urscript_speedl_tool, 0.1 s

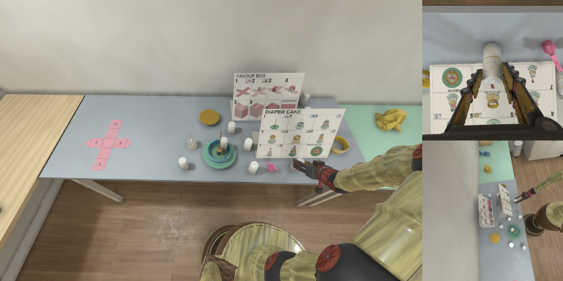R 471 831 369, -1 79 62, -100 1 -2, 43. Base. Camera 1780, 0 85 52, 100 0 0

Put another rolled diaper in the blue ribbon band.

speedl(in_tool([-0.108, 0.056, -0.102, -0.09, 0.00, -0.09]), a=5)
rq_move(190)
set_base([0.000, 0.000, 0.00])
